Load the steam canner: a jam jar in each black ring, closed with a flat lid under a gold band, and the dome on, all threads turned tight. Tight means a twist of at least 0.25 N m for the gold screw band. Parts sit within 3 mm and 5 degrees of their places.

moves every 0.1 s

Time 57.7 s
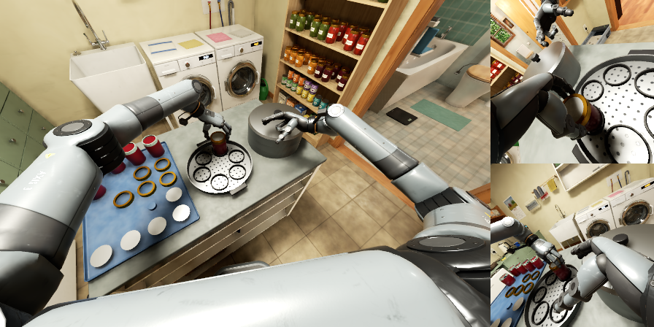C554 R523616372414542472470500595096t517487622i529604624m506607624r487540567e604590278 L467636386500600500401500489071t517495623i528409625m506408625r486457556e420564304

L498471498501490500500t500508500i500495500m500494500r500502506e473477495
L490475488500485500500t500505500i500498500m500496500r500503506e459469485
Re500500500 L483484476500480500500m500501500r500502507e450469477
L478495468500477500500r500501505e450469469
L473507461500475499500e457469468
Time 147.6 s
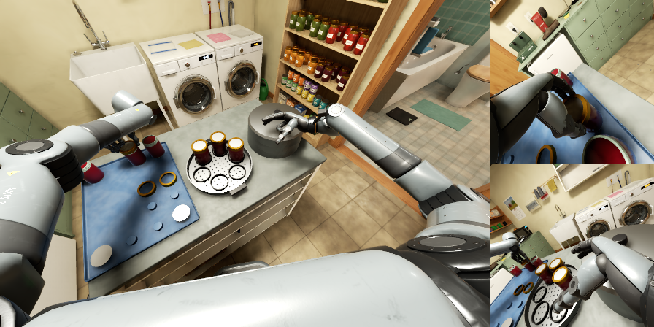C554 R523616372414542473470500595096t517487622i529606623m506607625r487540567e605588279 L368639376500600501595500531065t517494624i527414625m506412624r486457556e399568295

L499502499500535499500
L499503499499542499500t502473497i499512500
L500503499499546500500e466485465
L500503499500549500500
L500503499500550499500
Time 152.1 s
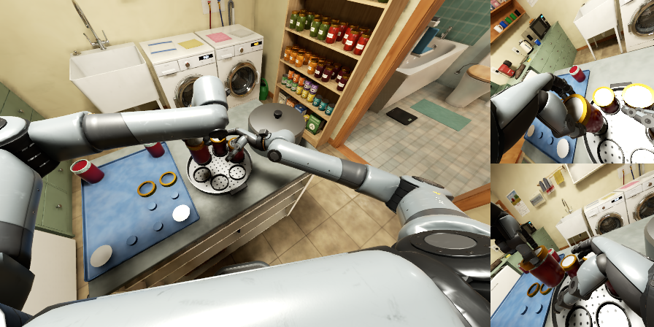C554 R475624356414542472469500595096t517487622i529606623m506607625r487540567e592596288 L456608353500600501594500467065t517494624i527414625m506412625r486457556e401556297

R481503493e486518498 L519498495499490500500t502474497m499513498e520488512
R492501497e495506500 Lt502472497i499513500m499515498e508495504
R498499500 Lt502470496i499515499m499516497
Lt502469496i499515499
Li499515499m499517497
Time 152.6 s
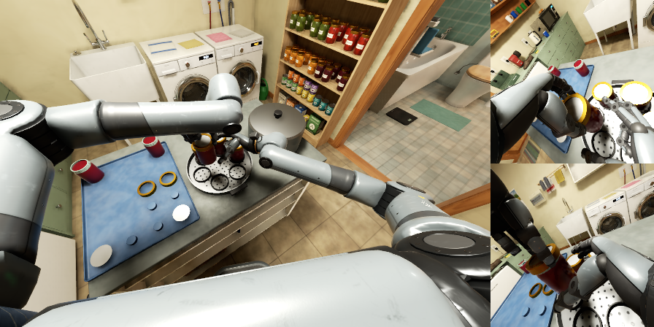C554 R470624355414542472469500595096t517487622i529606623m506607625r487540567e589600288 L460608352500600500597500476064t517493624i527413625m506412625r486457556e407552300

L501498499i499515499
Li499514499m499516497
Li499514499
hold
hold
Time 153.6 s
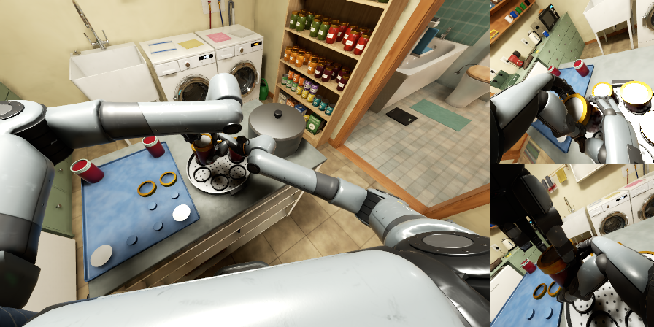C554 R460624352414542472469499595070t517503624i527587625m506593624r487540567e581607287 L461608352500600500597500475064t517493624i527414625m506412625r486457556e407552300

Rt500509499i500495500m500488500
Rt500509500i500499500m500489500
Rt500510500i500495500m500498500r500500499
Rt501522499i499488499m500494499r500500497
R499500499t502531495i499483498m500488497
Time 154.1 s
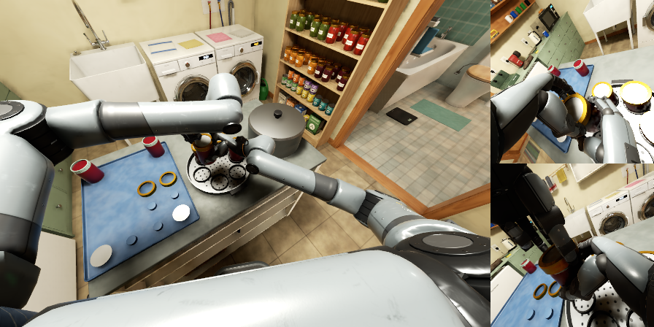C554 R459624352414542473469499595060t516509624i527584625m506586625r487540565e580608287 L461608352500600500597500476064t517493624i527414625m506412625r486457556e407552300

Rr500500497
Rt503532494i498481497m500484497r500500497
Rr500500497
Rr500500497
Rt503531495i499482498m500486498r500500497 L500498499500501500500
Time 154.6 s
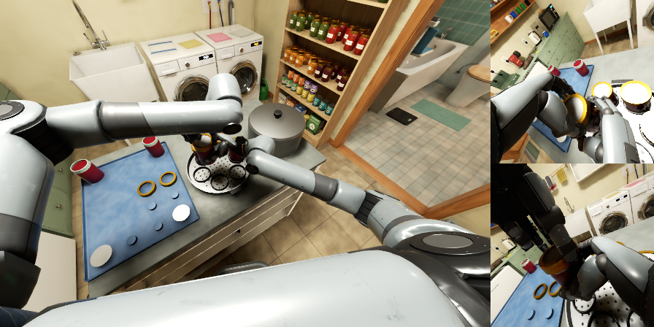C554 R459624352414542473469499595059t516509624i527583624m506585624r487540560e580608287 L461608352500600500597500475064t517493624i527414625m506412625r486457556e407552300

L500498499500509500500e495487497
Rt503529496i499483498m500487498r500501498 L500498500500518500500e491473494
Rt503528496 L501497499501527500500e487471490
R500499499501500500500i499484498r500501499 L501497499501534500500t502471496i500513499m499515497
Rr500501499 L500498498500542500500
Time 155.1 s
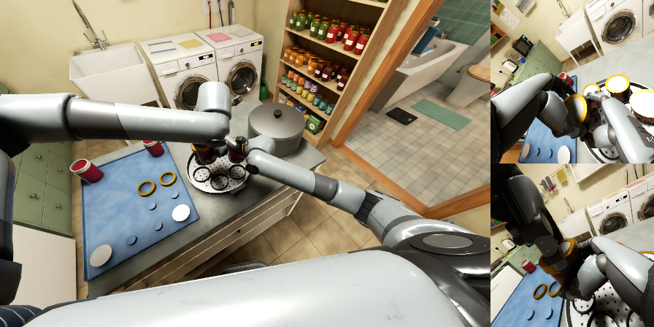C554 R459624352414543473470498595059t517509624i527583624m506585624r487542557e580608287 L461607352500600500576500435064t517494624i527414625m506412625r486457556e400543296

Rr500501499 L500498499500547500500
L500499499501550500500
L500499498501550500500i500513500m499514498
L500498498501550500500t501472497i500512500m499514498
L500498499500550500500i500512500m499514498e476493469
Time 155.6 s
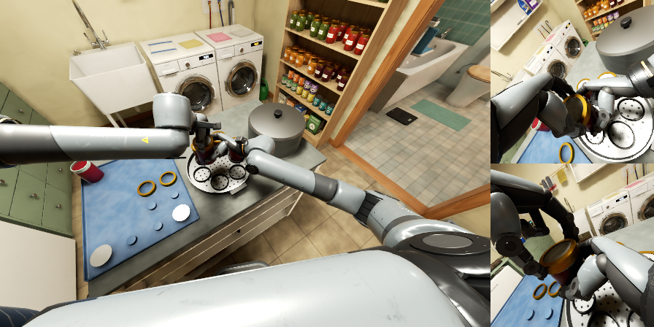C554 R459624352414543473470499595059t517509624i527583624m506585624r486542557e580608287 L461608351499600501493501400065t517494624i527413625m506412625r486457556e383542281

L500498499500549500500t501473497i500512500m499514498
L500499499500547499500t501472497i500513500
L499499500500542499500e498487492
L499498500500537500500t501471496i500514499m499515498
L499498500500535500500t501470496i500514499
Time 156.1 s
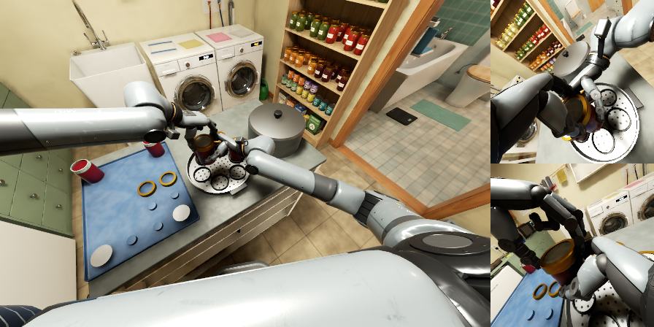C554 R459625352414543473470499595059t517509624i527583624m506585624r486542557e580608287 L461608350499600502424501436065t517493624i527413625m506412625r486457556e380536274

L499499500500535500500
L499498500500535500500
L500499500499537500500
L500499500499543500500
L500499500499548500500
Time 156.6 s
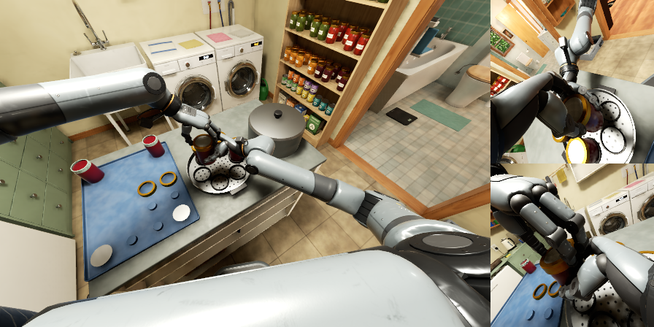C554 R459625352414543473470499595059t517509624i527583624m506585624r486542557e580608287 L460608351501600503400501503065t517493624i527413625m506412625r486457556e384542281

L500499500499550500500
L501499500499550500500e532516531
Rt501528496 L501498499499546500500t501472496i500513499
L501498499499541501500e533505525
L501498499499533501500
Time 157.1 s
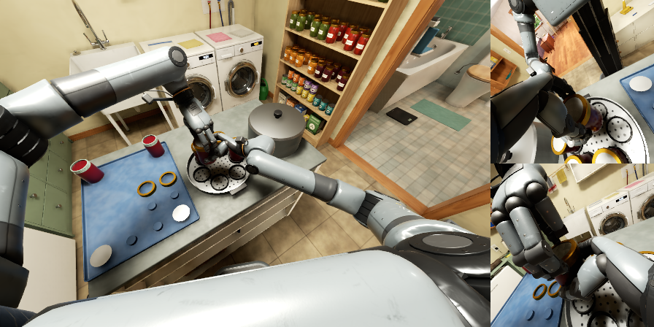C554 R459624352414543473470499595059t517509624i527583624m506585624r486542557e580608286 L460608351502600502435500576065t516493624i527413625m506412625r486457556e399550296

L501498499499527501500
L501498499500520500500t502474498i500512500m499514498
L500498499500513500500t502475498i500511500m499513498
L500498499499507500500t501476498i500511500m499513498
Lt499477498i500511500m499512498
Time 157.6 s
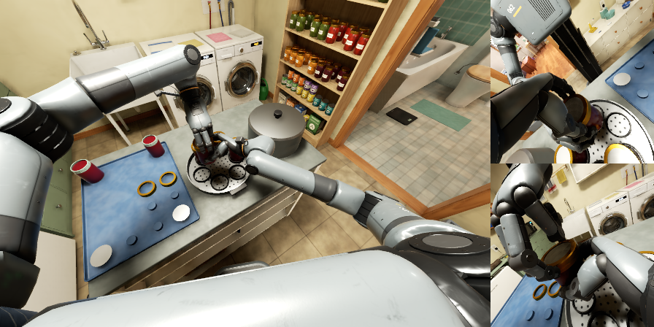C554 R459624352414543474470499595059t517509624i527583624m506585624r486542557e580608286 L460608351502600501458500591065t518494624i527413625m506412625r486457556e406551300

Lt499472497i500513500m499514498
Lt499470496i500514499m499515497
Lt499469495i500515499m499516497
Lt499468495i500515499m499516497
L501498498i500514499m499516497
L501498498500501500500t499469495i500514499
Lt499470496i500514499m499515497
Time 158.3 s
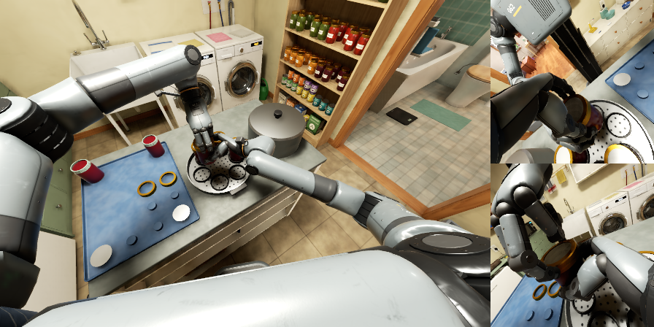C554 R459624352413543474470498595059t517508624i527583624m506585624r486542557e580609286 L460608351502600501457500590064t518494624i527414625m506413625r486457556e406551300

Li500513499
Lt499472497i500512500m499514498
Lt499473497i500511500m499513498
L500498499500504500500t499474497i500511499m499513498
L500498499500508500500t499473497i500512499m499513498
L501498499500511500500t499472497i500512500m499514498e508498504
L501498499499511500500i500512500
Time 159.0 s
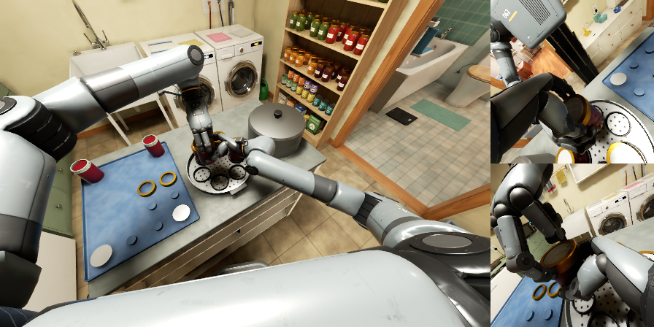C554 R459624352413543474471498596059t517508624i527582624m506584624r486542557e580609286 L460608351502600501465500594065t518494624i527413625m506413625r486457556e408551301

Rt500531495 L500498499499508500500t498473497i500512500m499513498
Lt497472496i500512499
Lt496471496i500513499m499513498
Lt496470496i500513499
Rt500530496m500489499 Lt496471497i501512500
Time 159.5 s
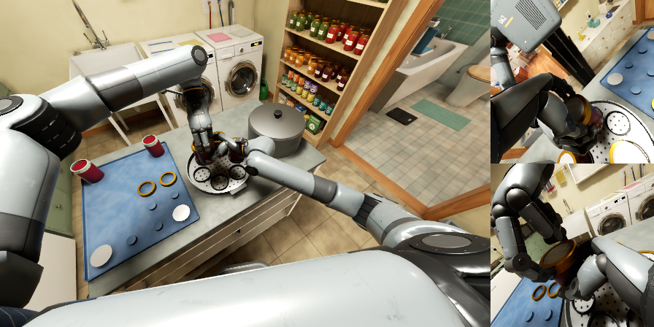C554 R460624352413543475471498596059t518508624i527582624m506584624r486542557e579609285 L460608351502600500470500596065t519494624i527414625m506413625r486457556e410551302

Rt500514499i500493500m500495500 Li501512500
R501499499t500499500i500500501m500500501 Lt495472497i501512500
Ri500501500m500501500 Lt496471496i501513499
R501499500t500498500i500502500m500502500 Lt500468495i501513499m500515497
R511498503i500503500m500502500 Lt503467495i500513499m500517497
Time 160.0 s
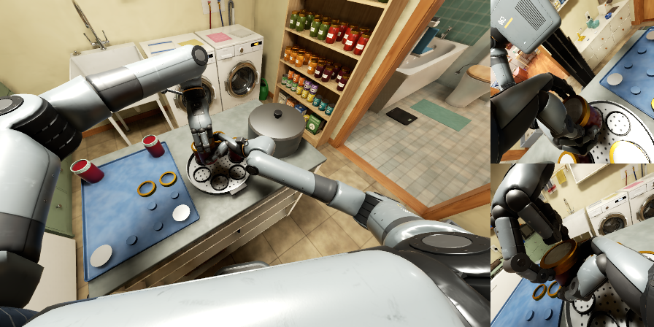C554 R460624352413543474470498595063t518505624i527583625m506586624r486542557e580608286 L460608351502600500471500596064t513494623i527414625m506412625r486457556e410551302

R526496508t500498500i500504500m500503500 Lt504468496i500513499
R541494513t499493500i501510500m500509500r500499504 L508504500500497500500t505469496i500513499m499517497
R552493517499499500500t499487499i501514500m500513500r500499505 L520513501500491501500t505470496i500512499m499516497
R557493519t499486498i501515499m500517500r500499505e538452505 L532521502500485501500i500512499m499516497e512509505
R557492519t500490498i501511499r500499505e528471493 L539527503500480501500t504471496i500512499m499515497e514511505
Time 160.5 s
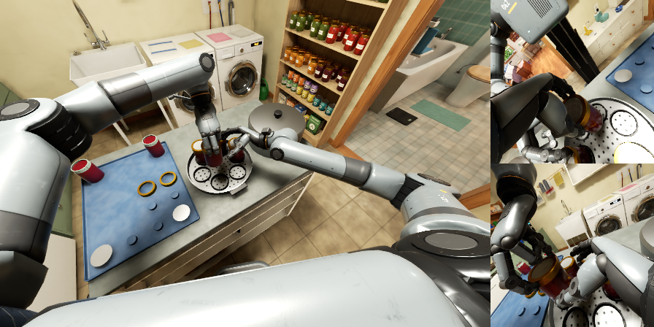C554 R482622359414543473470499595091t517492623i528600625m506600625r487541561e597590289 L467614351501600500460500592064t514493624i527414625m506412625r486457556e413554303

R555492517i501506499r500499505 L543530502500478500500t504472497i500512500m499515498e515513505
R556491517m500502500 L543530502500478500500t503473497i500512500m499514498
R556492518499500500500t500499500 L537525502501481500500t503475498i500511500m499514498
R556493518r500500501 L527519501501486500500t503476498i500511500m499513498
R547494515 L516511501500491500500i500511500m499513498
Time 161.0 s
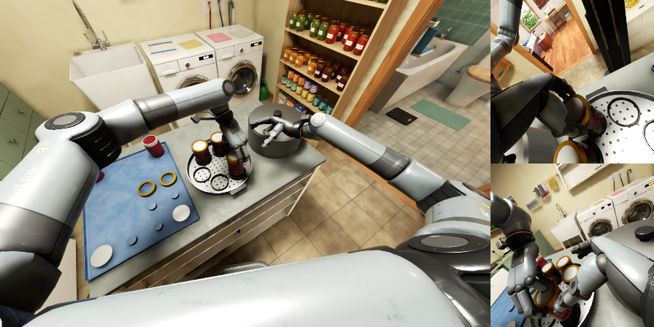C554 R513618369413542473470500595096t517487622i529606623m506607625r487540566e604588280 L488629352499600500431500572065t516493624i527413625m506412625r486457556e421561305

R534496511 Lt503472497i500513500m499515498
R520497507 Lt502470496i500514499m499516497
R508499502 L499497500501500499500t502469496i500515499m499517497
Li500515499m499517497
R500500499 Lt503469496i500514499m499516497
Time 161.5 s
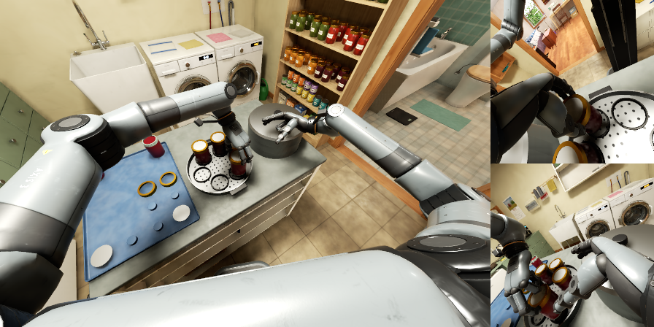C554 R523617372414542473470500595096t517487622i529606623m506607625r487540567e605588279 L489631352500600500428500570064t516493624i527414625m506412625r486457556e421562305

Li500514499m499516497
Li500514499m499516497
Lt503470496i500513499m499516497
Li500513499m499516497
Li500513499m499516497
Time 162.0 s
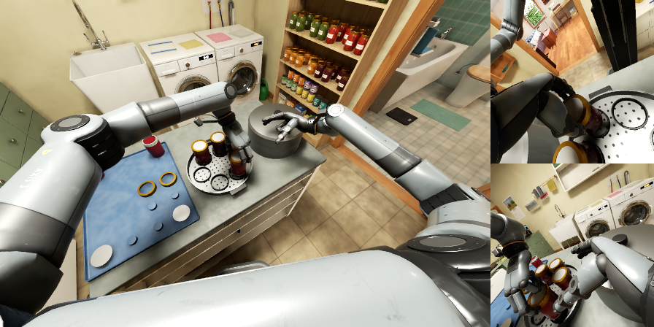C554 R523617372414542473470500595096t517487622i529606623m506607625r487540567e605588279 L489631352500600500428500570064t516493624i527414625m506412625r486457556e421562305

Li500513499m499515497
Lt503471497i500513500m499515498
L500499500i500513500m499515498
Lt503472497i500512500m499515498
Lt503471496i500513499m499516497
Lt503469496i500514499m499516497
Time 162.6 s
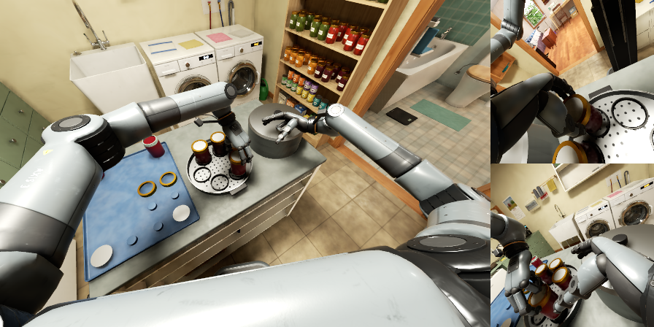C554 R523617372414542473470500595096t517487622i529606623m506607625r487540567e605588279 L489631352500600500428500570064t517493624i527413625m506412625r486457556e422562305

Li500514499m499516497
L499499500i500514499m499516497
L496508499t503470496i500514499m499516497
L494517499501500499500i500514499m499516497
L495518499i500513499m499515497e499507499
L498512499t503471496i500513499m499515497e501503500
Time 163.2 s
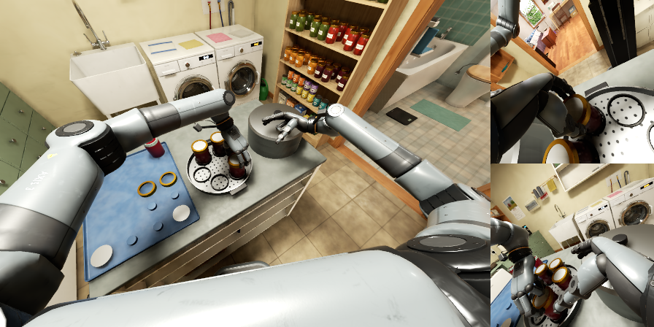C554 R523617372414542473470500595096t517487622i529606623m506607625r487540567e605588279 L488637352501600500428500570064t517493624i527414625m506412625r486457556e421565304

L500504499i500513500m499515498
L500501499i500513500m499515498
Lt502472497i500513500m499514498
Li500513500m499514498
L500503500t501479499i500510500m499511499
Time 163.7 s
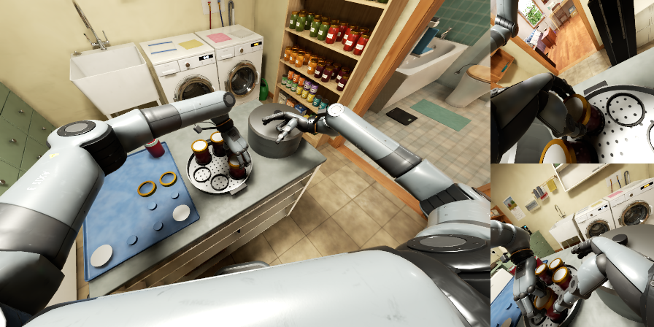C554 R523616372414542473470500595096t517487622i529606623m506607625r487540567e605588279 L488638353501600501428501570065t517493624i527413625m506412625r486457556e421565305

L500502500t500493500i500503500m500504500
L500501500t500501500i500499500m500499500
hold
Lt500501500i500498500m500498500
L499499499t500501500i500498500m500498500
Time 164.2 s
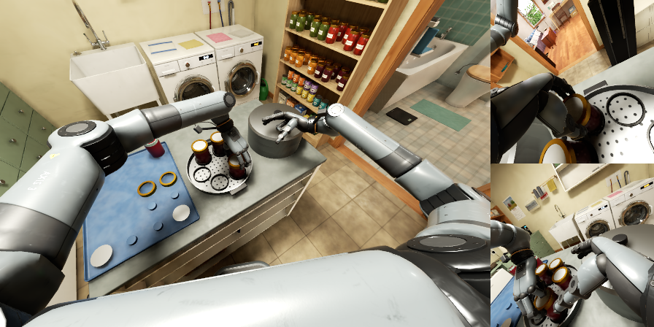C554 R523616372414542473470500595096t517487622i529606623m506607625r487540567e605588279 L488638352501600501428500570070t517496624i527411625m506410625r486457556e421565305

L499495499t500506500i501494500m500494500r500501502
L498482498500499500500t500507500r500501505
L494472495500497500500t500504500m500497500r500501505
L477481483500494500500r500501506e462486488
L459497470500492500500r500501505e446490477
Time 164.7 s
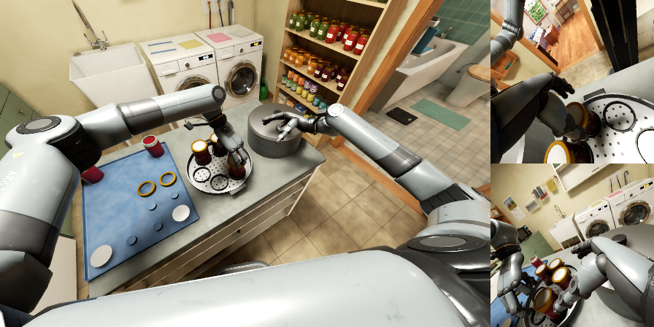C554 R523617372414542473470500595096t517487622i529606623m506607625r487540567e605588279 L480630347500600501424500565081t517502624i528406625m506405625r487459563e411561302

L450508463500492499500r500501504e441492468
Re501498502 L450511462499492499500e446493465
L451511463499491500500r500500501e453495460
L452510464499491500500r500500501e459492458
Re500499500 L452512462499492500500e464490456
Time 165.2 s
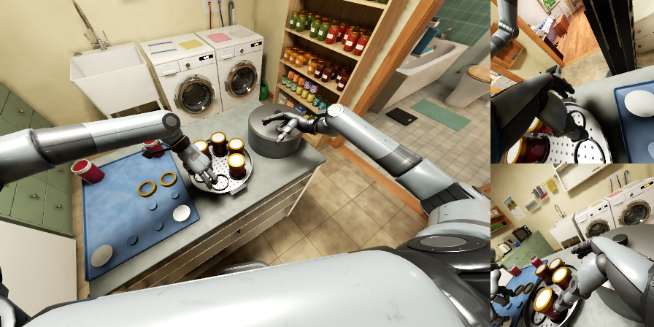C554 R523617372414542473470500595096t517487622i529606623m506607625r487540567e605587280 L454636328501600501414500552081t517502624i528406625m506405625r487460567e383557282

L451511463499492500500e470488456
L450511463499492500500
L451510464499492500500
L452511463499491500500
L452511463499491501500
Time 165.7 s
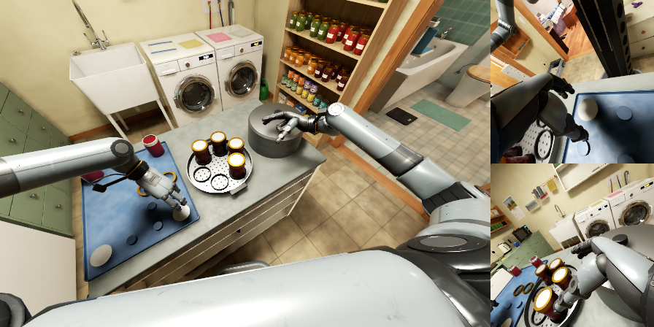C554 R523616372414542473470500595096t517487622i529606623m506607625r487540567e606586280 L427641309501600501407501537081t517502624i528406625m506405625r487460567e369549257

L451511464499492501500
L451511464499492500500
L451511464499492500500
L451510463499492500500
L452510463500492500500
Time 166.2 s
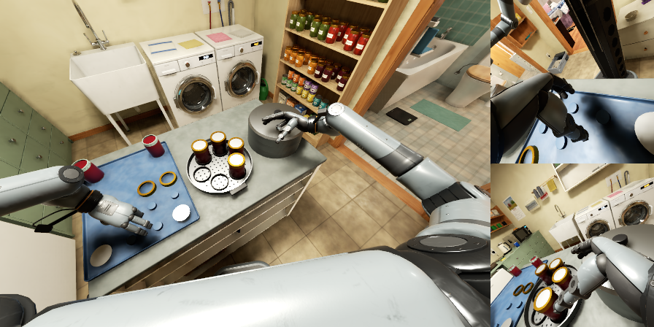C554 R523616372414542473470500595096t517487622i529606623m506607625r487540567e606587280 L400647290501600500402501522081t517502624i528406625m506405625r487460567e367541236

L452511464500491501500
L452511465499491501500
L455510467499492500500
L465508474499495500500
L476505482500496500500
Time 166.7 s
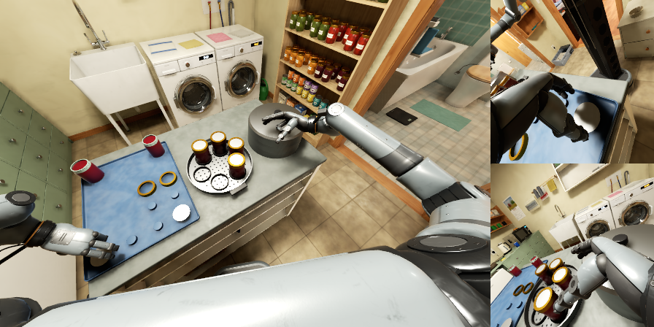C554 R523616372414542473470500595096t517487622i529606623m506607625r487540567e606587280 L377652274501600500400501508081t517502624i528406625m506405625r487460567e369536227

L489502491
L497500497
hold
hold
hold
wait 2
